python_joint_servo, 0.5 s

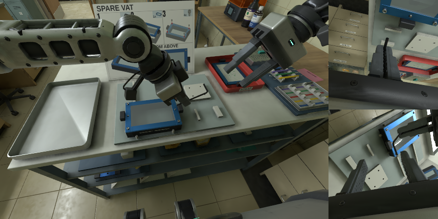R joints 96 80 -83 113 -52 80 -136, 365 -243 205, -1 61 -79, 17 78 60, 60. L joints 94 16 -92 106 94 -55 -2, 365 -115 135, 0 -55 -83, 100 0 0, 3. Torso joints 395. Base. Head -10 50. Camera 116 -13 413, 63 -11 -77, -17 -99 0
right.servo_j([1.682, 1.394, -1.448, 1.973, -0.914, 1.400, -2.368])
right.gripper.move(0.060)
left.servo_j([1.641, 0.287, -1.607, 1.842, 1.645, -0.952, -0.027])
left.gripper.move(0.003)
torso.move(0.395)
base.move(0.000, 0.000, 0.000)
head.move(-0.168, 0.878)

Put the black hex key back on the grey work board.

right.servo_j([1.728, 1.460, -1.422, 1.780, -1.073, 1.709, -2.355])
left.servo_j([1.707, -0.169, -1.713, 1.353, 1.755, -1.253, -0.084])
left.gripper.move(0.000)
torso.move(0.393)
